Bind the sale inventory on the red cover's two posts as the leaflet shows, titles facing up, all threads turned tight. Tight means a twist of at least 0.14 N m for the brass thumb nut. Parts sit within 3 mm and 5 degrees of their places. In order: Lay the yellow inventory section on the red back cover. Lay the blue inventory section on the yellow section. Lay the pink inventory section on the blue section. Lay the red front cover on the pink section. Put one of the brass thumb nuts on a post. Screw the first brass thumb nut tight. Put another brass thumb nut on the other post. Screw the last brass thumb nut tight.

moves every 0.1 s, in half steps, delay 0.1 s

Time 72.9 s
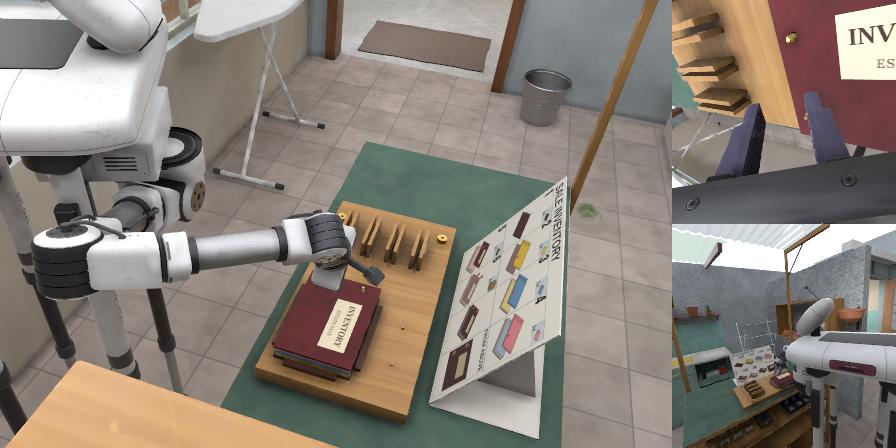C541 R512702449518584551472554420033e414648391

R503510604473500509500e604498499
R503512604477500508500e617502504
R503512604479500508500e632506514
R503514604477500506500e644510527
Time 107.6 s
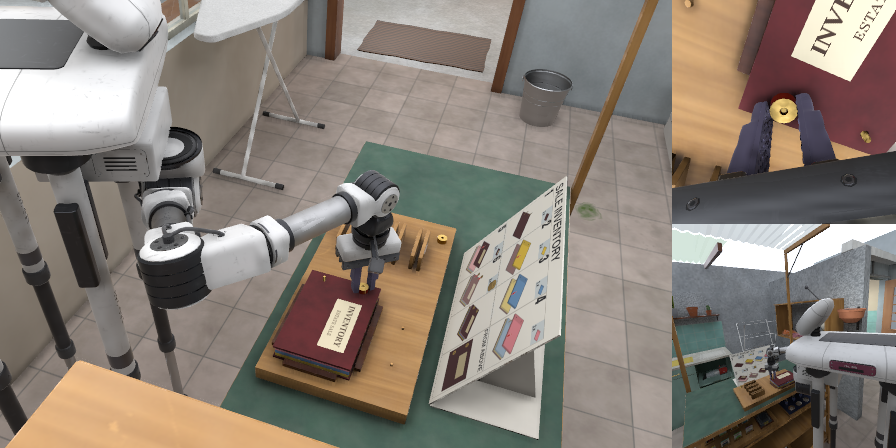C541 R523713446500600500402500479022e449651392

R500500500500506500500
hold
R500500498500506500500
R500500498500534500500
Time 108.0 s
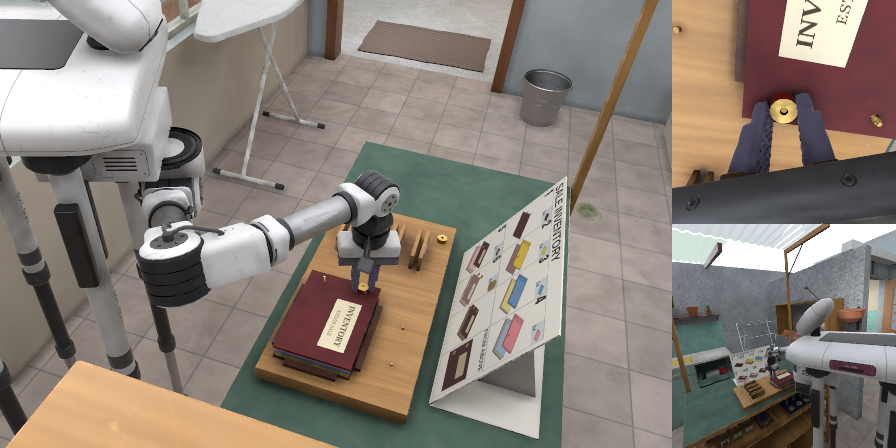C541 R523713446500600500400500492021e449651392

R498500500498564500500e498486504
R498500500498580500500e504506500
R500500500500576500500
R500500500500550500500
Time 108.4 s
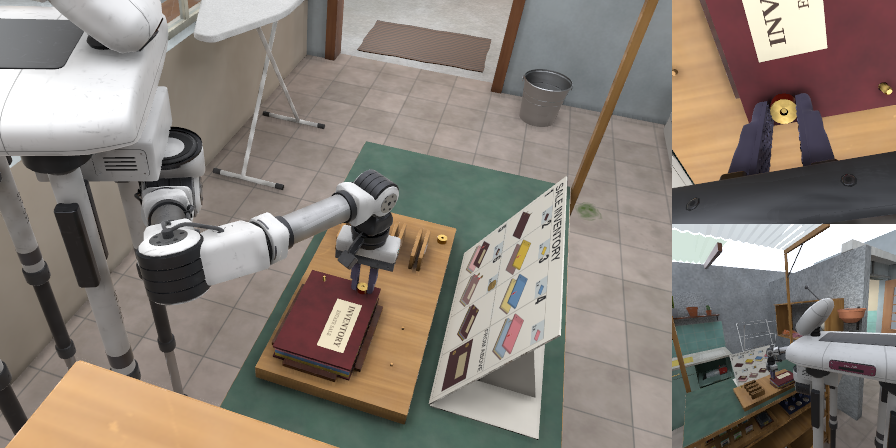C541 R523713446501600500407501536021e449650393

hold
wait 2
R500500500500500500513
hold
hold
